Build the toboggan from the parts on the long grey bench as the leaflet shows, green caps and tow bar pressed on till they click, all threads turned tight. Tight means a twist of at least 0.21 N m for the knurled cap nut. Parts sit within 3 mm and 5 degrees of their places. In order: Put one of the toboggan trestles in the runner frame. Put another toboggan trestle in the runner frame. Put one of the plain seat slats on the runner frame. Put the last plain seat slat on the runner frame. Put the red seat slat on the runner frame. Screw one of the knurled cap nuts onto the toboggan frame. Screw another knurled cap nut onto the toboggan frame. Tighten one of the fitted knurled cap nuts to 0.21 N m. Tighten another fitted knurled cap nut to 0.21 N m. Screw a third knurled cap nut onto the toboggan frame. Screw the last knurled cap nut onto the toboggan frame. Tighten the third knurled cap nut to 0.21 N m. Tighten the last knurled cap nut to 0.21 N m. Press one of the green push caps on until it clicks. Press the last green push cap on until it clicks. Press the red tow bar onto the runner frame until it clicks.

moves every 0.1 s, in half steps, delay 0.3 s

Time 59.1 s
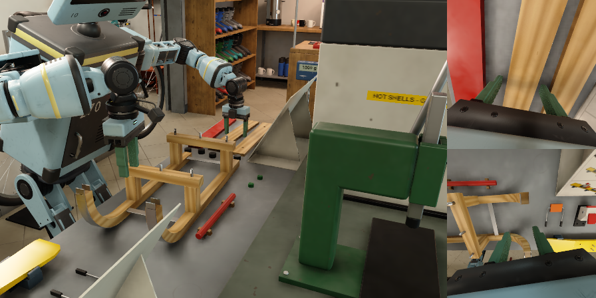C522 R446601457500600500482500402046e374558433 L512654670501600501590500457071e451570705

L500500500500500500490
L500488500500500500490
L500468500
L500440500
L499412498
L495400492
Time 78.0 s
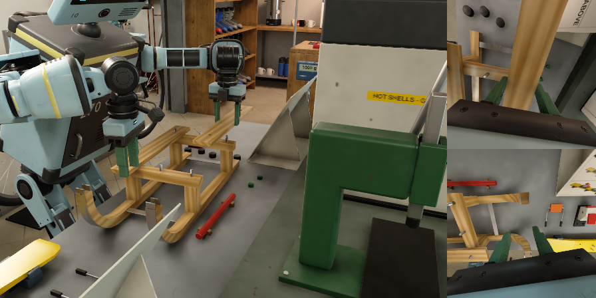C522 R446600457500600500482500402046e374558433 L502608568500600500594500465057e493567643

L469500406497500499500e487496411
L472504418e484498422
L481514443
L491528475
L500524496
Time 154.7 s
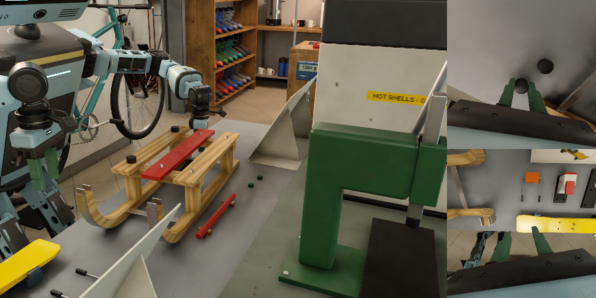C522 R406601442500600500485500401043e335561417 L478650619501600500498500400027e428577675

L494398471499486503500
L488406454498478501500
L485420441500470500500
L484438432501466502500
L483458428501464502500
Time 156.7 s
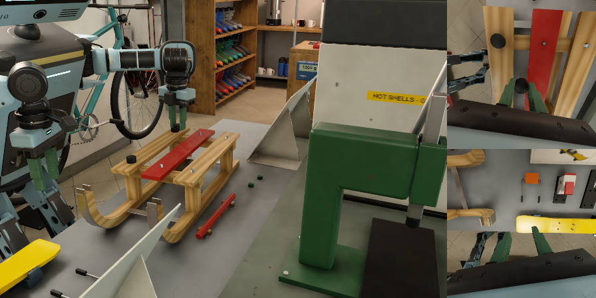C522 R406601441501600500485500401043e335561417 L463609557500600500589500454027e452566634

L483500428500464500500e502496431
L483500428497462499500e499496434
L482500429498462501500
L483496428500464500500
L483498428500464500500
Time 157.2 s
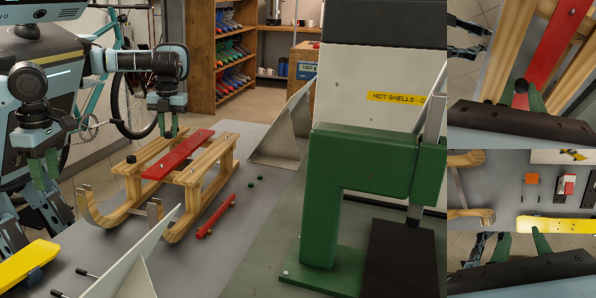C522 R406601441501600500485500401043e335561417 L458608538500600500599500488027e454565615

L483500431499464498500
L483500435499466498500
L486498443500470500500
L490498454500476500500
L493500467500484500500
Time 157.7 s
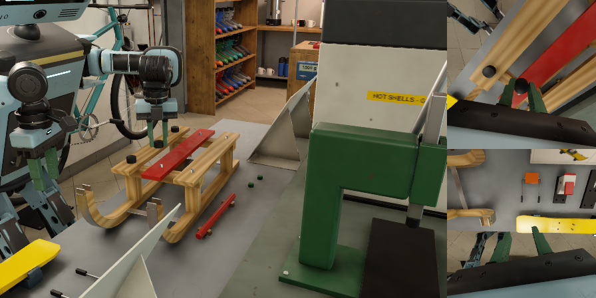C522 R406601441501600500485500401043e335561417 L453608519500600500598500522027e451564596

L494500480498490501500
hold
hold
hold
hold
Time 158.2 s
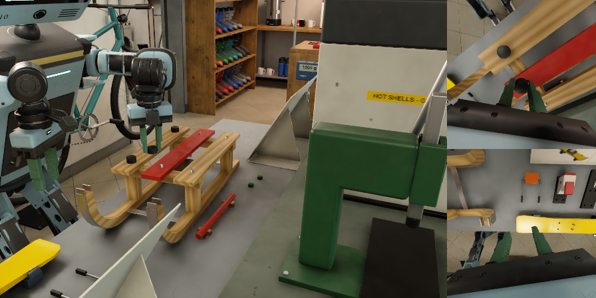C522 R406601441501600500485500401043e335561417 L451608509499600500592501538027e448564585

B504500500
B516500499
L503502498502500499500 B532501499
B545501499
B552501498
L504502500 B552501498
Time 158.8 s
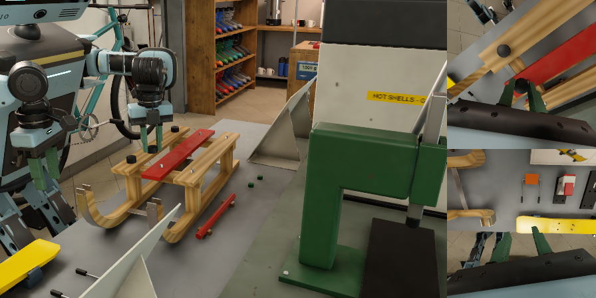C522 R408600441501600500485500401043e337561416 L452607508500600499592501538027e450564584

B545501498
B533501499
B516500500
hold
L490494504499500498500
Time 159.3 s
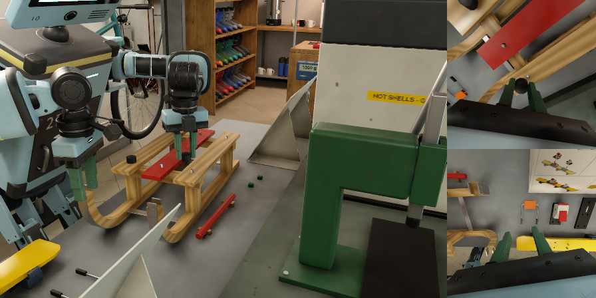C522 R433601430500600500485500401043e360561407 L478608498499600500593500538027e474564573

L494496502
hold
hold
hold
hold
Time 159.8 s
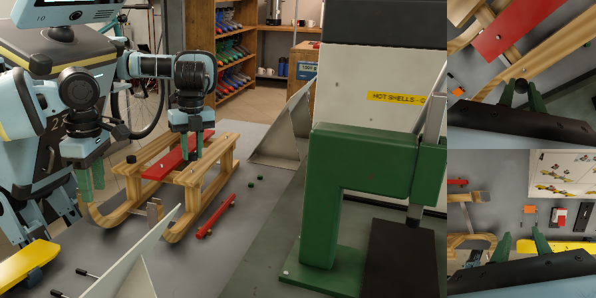C522 R435601429501600500485500401043e364561405 L480607497500600500593500538027e478564572

hold
R500500500
hold
R500500500 L498508501
L495518503
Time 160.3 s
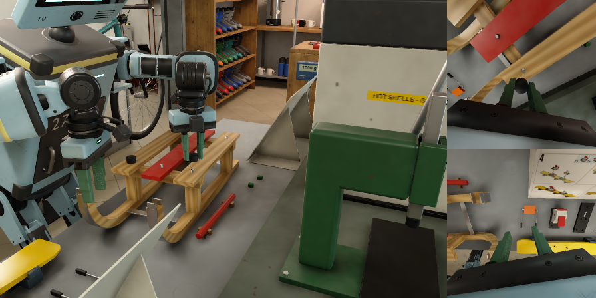C522 R435601429501600500485500401043e364561405 L481608496500600500593500538027e478564572

L495524503
L498524501
L500516500
hold
L500500500
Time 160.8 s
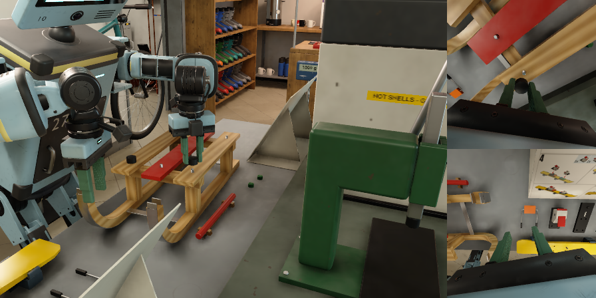C522 R436601429501600500485500401043e364561405 L480611497500600500593500538027e478566573

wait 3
L498500504
L498500508
L499502510
L499502510
L499500510
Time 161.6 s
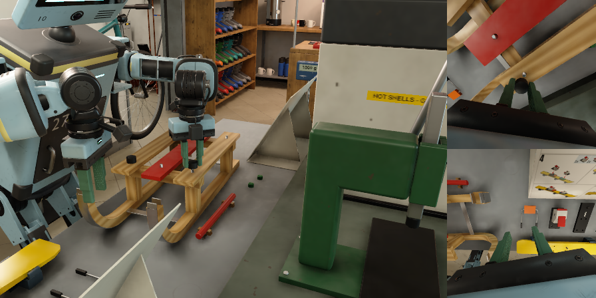C522 R436601429501600500485500401043e364561405 L480613497500600500593500538027e478567573

L498500508
L498504508
L499508506
L501510502
L500510500
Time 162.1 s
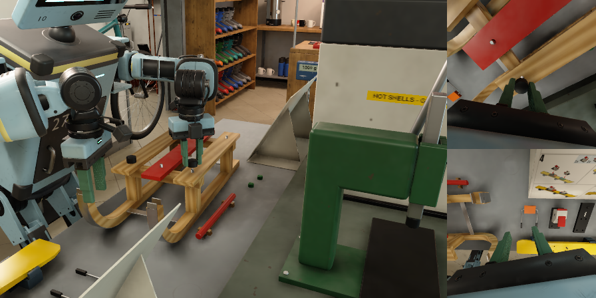C522 R436601429501600500485500401043e364561405 L480614500500600500593500538027e479567576

L500510500
L500510500
L500510500
L500510500
hold
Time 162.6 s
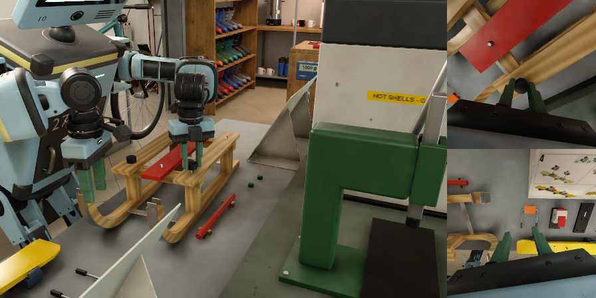C522 R436601429501600500485500401043e364561405 L480616500500600500593500538027e479569576

hold
L500504500500546500500
L500504500500594500500e500494500
L499504498500612500500
L499504498500612500500
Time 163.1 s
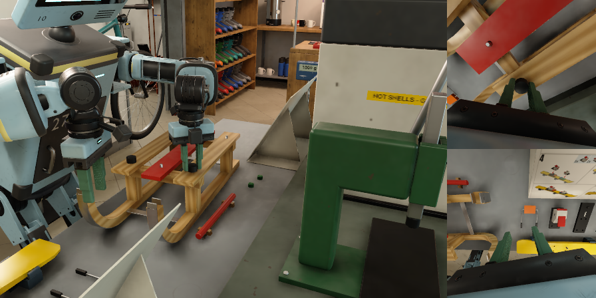C522 R435601429501600500485500401043e364561405 L480617500500600500593500538027e479570576

L499504498500612500500
L499504498500612500500e500496500
L499504498500612500500
L497504499500614500500
L497504499500614500500
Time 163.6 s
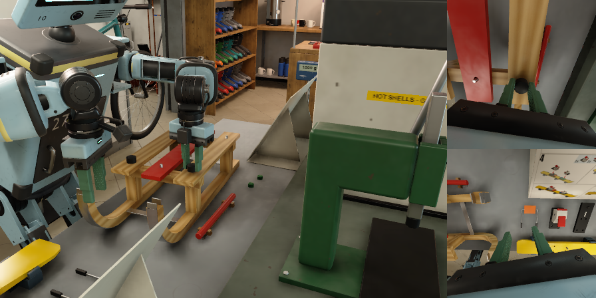C522 R436601429501600500485500401043e364561405 L480617500500600500584500446027e479569576

L497504499501606502500e500496500
L497504499501566502500
L497504499500524500500
hold
hold
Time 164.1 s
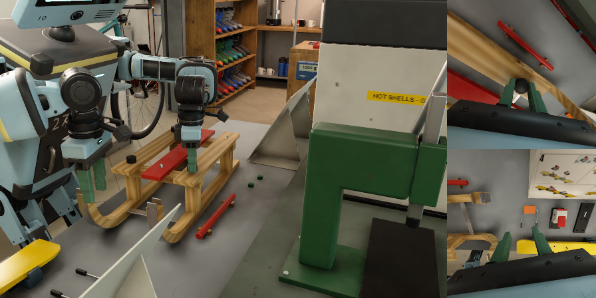C522 R436601429501600500485500401043e364561405 L480617500500600500497500400027e479568576

L500500500
hold
hold
hold
L500500500500500500523
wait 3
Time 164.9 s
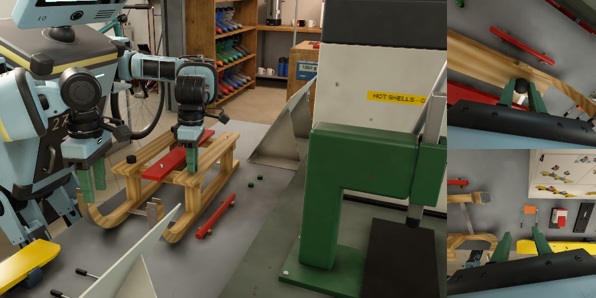C522 R436601429501600500485500401043e364561405 L480617500500600500486500401027e479568576

L500498500
L498486501
L498468501
L503446512500492500500
L511432529501484502500
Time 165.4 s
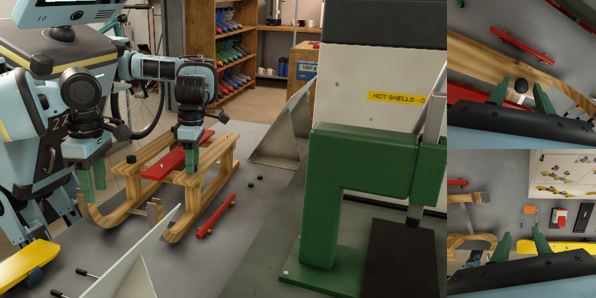C522 R436601429501600500485500401043e364561405 L480617500500600500486500401050e479568576

L521448548500476500500
L526482564500468500500
L531504571500464500500e515500569
L529510572501464502500e512502568
L525508569501464502500e510504567
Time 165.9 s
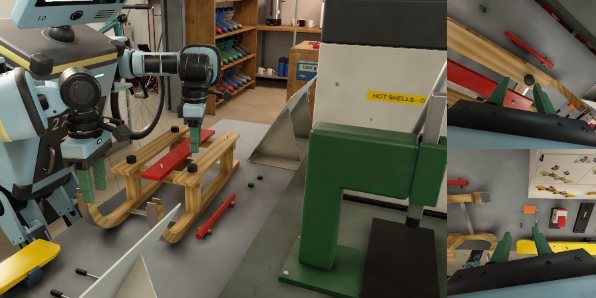C522 R435601429501600500485500401043e364561405 L483604508501600500500500400050e481562582

L523510570501464502500
L523508570500464500500
L521510570500464500500
L516510570502464499500
L516510570503464501500
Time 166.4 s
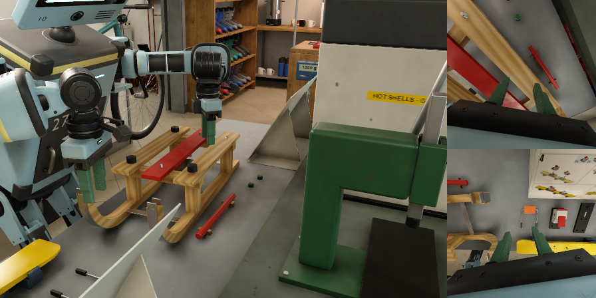C522 R436601429501600500485500401043e364561405 L490606527500600500534500406050e484563601

L514510571501464502500
L512510571500464500500e486500568
L510510572500462500500
L509508570500462500500
L506510569501464502500
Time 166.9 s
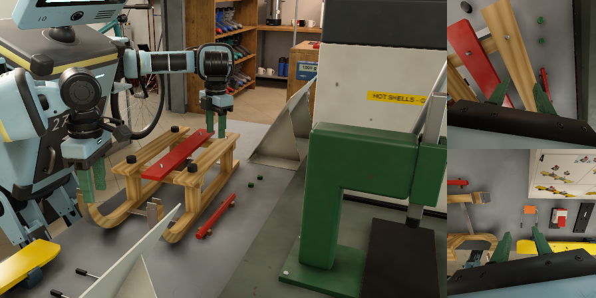C522 R436601429501600500485500401043e364561405 L494609546500600500564500423050e483566619

L503508569500466500500
L501510568500464500500
L499510569500464500500
L497510570501464502500
L495508570501464502500
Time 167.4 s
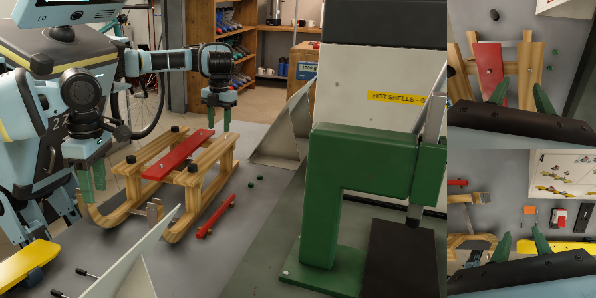C522 R436601429501600500485500401043e364561405 L496611565500600500586500449050e477567637

L492508569500464500500
L490508570502462499500e456494561
L488510571503464501500
L485510569500464500500
L482514568500464500500
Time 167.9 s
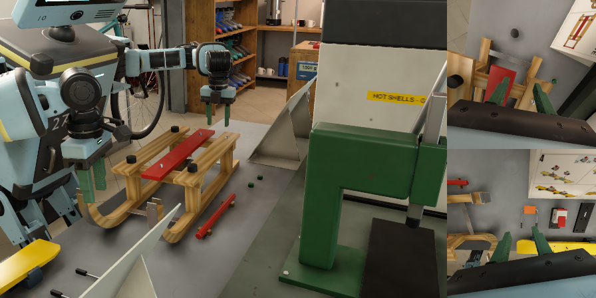C522 R436601429501600500485500401043e364561405 L495614582500600500598500478050e468568654

L480522569500464500500
L483546563501468502500
L486572552501474502500
L491584534500482500500
L495578518500490500500
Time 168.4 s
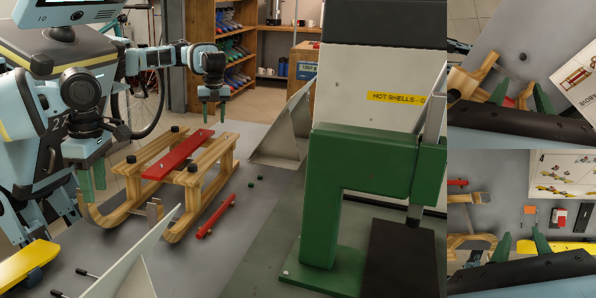C522 R436601429501600500485500401043e364561405 L490619603500600500599500516050e454567669

L497562507
L500542500
L500522500
L500508500
hold
